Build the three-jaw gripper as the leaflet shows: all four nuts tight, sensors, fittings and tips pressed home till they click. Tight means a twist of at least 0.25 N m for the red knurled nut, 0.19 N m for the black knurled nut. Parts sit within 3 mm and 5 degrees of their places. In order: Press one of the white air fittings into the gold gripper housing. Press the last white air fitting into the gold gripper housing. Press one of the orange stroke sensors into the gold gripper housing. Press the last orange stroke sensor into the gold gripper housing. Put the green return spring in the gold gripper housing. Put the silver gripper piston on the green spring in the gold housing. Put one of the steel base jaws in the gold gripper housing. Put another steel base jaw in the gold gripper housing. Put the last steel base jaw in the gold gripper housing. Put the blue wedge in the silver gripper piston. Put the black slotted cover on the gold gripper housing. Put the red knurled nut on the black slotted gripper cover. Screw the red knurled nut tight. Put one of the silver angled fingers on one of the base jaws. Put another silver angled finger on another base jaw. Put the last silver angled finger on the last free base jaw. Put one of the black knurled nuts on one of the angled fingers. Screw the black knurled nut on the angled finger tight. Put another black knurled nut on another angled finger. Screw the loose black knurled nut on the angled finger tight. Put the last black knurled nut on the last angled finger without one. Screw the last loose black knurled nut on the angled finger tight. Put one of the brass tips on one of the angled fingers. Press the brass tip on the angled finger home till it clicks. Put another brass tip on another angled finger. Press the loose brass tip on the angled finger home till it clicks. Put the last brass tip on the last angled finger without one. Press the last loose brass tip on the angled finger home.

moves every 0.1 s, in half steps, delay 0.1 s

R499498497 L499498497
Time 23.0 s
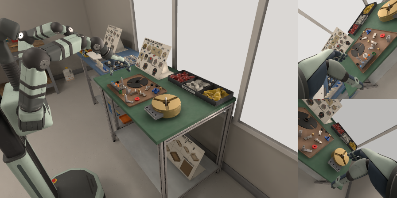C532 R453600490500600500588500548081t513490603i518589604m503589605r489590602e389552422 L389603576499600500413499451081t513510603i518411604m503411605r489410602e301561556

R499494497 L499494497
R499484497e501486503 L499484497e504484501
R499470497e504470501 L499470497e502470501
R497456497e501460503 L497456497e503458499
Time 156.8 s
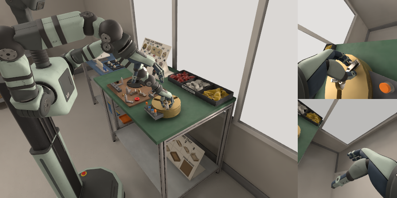C532 R493570400500600500600500505081t513490603i518589604m503589605r489590602e401525378 L518664491500600500400500498027t512482604i520442605m505443605r492464546e443565499

hold
Lt501501500i500499500
Lt501500500
hold
Lt500496500i501500500r500502509
Lt500491499i501503500m500502499r500502507
L497498501t501487498i500505499m500504499r500501503
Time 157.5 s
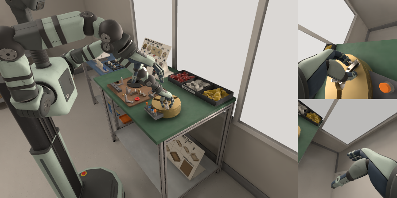C532 R493570400500600500600500505081t513490603i518589604m503589605r489590602e401525378 L518664491500600500400500498026t513481604i520441605m505443605r492466552e443565499

L497494501t501490498m500503499r500500498
L497490501t500504501i500498500m500496501r500500503
L497482501t499508502
L497502501
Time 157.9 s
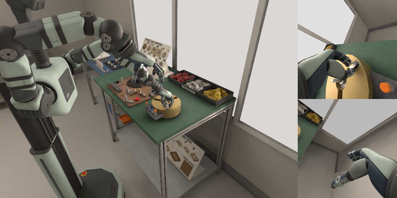C532 R493570400500600500600500505081t513490603i518589604m503589605r489590602e401525378 L518663491500600500400500498019t513475603i519443604m505443605r492466553e442565499

hold
hold
hold
hold
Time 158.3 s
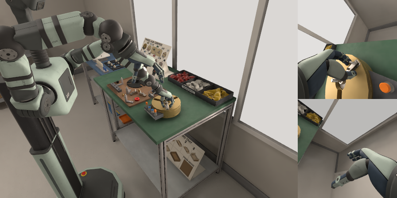C532 R493570400500600500600500505081t513490603i518589604m503589605r489590602e401525378 L518664491500600500400500498028t513481605i520441605m505440605r492466556e443565499

L497494501
L497488501
L497482501
L496478501
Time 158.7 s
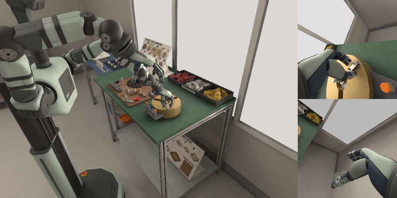C532 R493570400500600500600500505081t513490603i518589604m503589605r489590602e401525378 L518662491500600500400500498028t513481605i520441605m505440605r492466556e442564499

L496472501
L497464503
L492456510500502500500
L485452520500508500500
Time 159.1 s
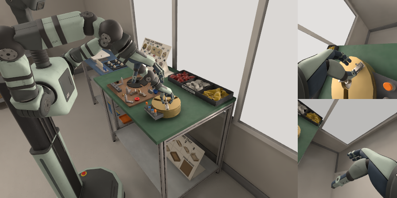C532 R493570400500600500600500505081t513490603i518589604m503589605r489590602e401525378 L517655491500600500400500498028t513481605i520441605m505440605r492466556e441560500

L467462542500516500500
L451474564500524500500
L439486581500532500500
L432496589500536500500
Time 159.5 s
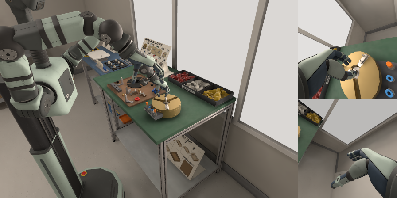C532 R493570400500600500600500505081t513490603i518589604m503589605r489590602e401525378 L510648501500600500401500512028t513481605i520441605m505440605r492466556e436550507

L430504590500536500500
L430510588499536502500
L430514590499538502500
L432514591500538500500
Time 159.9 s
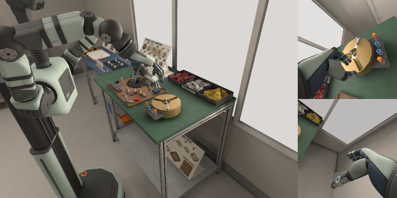C532 R493570400500600500600500505081t513490603i518589604m503589605r489590602e402525378 L494650521500600500408500539028t513481605i520441605m505440605r492466556e431546524

L430518588500536500500
L430520588500536500500
L430522588500538500500
L430522588500538500500
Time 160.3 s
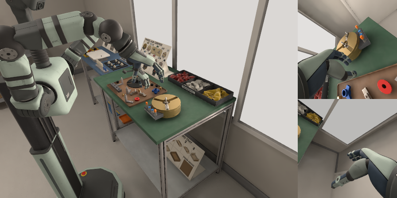C532 R493570400500600500600500505081t513490603i518589604m503589605r489590602e402525378 L479654540500600500422500563028t513481605i520441605m505440605r492466556e427549541

L433524587500536500500
L437524580500532500500
L446524568500528500500
L451526558500524500500
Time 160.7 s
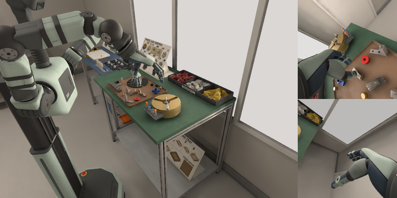C532 R493570401500600500600500505081t513490603i518589604m503589605r489590602e402525378 L465660558500600500441500581028t513481605i520441605m505440605r492466556e422557555

L469534536502516501500
L483540520502508501500
L492532506500504500500
L498518499
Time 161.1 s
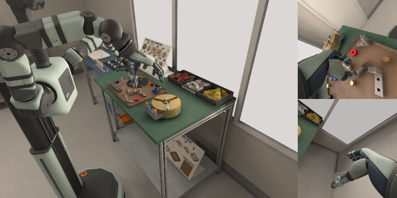C532 R493570401500600500600500505081t513490603i518589604m503589605r489590602e402525378 L459668566500600500450500587028t513481605i520441605m505440605r492466556e421565561

L499508497
hold
hold
hold
hold
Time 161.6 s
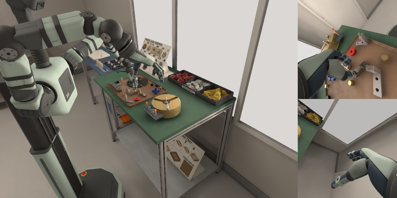C532 R493570401500600500600500505081t513490603i518589604m503589605r489590602e402525378 L459669565500600500450500587028t513481605i520441605m505440605r492466556e421568562

L498498499
L499498497
L497498495
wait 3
L498506499t500502500i500497501m500498500
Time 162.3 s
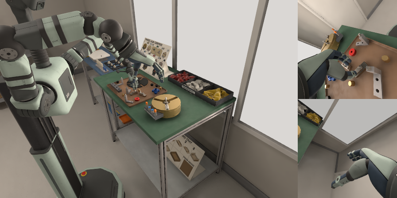C532 R493570401500600500600500505081t513490603i518589604m503589605r489590602e402525378 L459669565500600500450500587028t513481605i520441605m505440605r492466556e422568562

L496514499
L496524499502500501500i500498500
L496530499
L496534499
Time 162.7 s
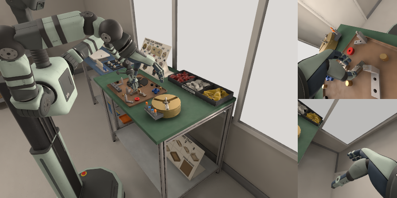C532 R493570401500600500600500505081t513490603i518589604m503589605r489590602e402525378 L459674565499600501450499587031t512482605i520439605m505438605r492466556e422570562

L497534497500502500500
L497526497
L498516499
L498506499
